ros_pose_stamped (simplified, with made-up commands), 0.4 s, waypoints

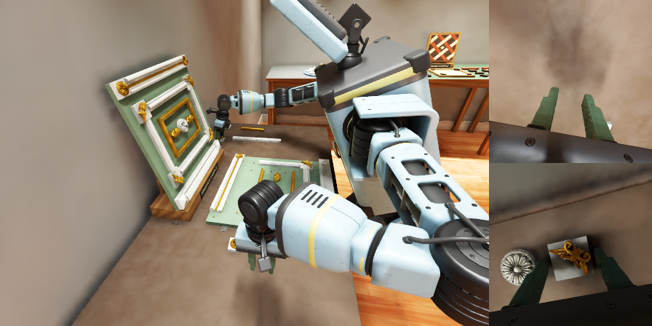R 665 -344 23, 22 0 -98, -2 -100 0, 66. L 300 453 97, 0 0 -100, 100 -1 0, 34. Base. Camera 244 796 623, 20 -81 -54, -98 -21 -5
right_pose: {position: {x: 0.6650, y: -0.3439, z: 0.0225}, orientation: {x: 0.994, y: -0.009, z: 0.109, w: 0.001}}
right_gripper: {position: 0.0656}
left_pose: {position: {x: 0.2995, y: 0.4530, z: 0.0973}, orientation: {x: 0.710, y: 0.704, z: -0.001, w: 0.001}}
left_gripper: {position: 0.0340}
base: {forward: 0.0000, left: 0.0000, turn_left: 0.000}

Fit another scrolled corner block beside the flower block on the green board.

right_pose: {position: {x: 0.6650, y: -0.3434, z: 0.0165}, orientation: {x: 0.994, y: -0.009, z: 0.109, w: 0.001}}
left_pose: {position: {x: 0.2997, y: 0.4529, z: 0.0975}, orientation: {x: 0.710, y: 0.704, z: -0.001, w: 0.001}}
base: {forward: 0.0000, left: -0.0001, turn_left: 0.000}
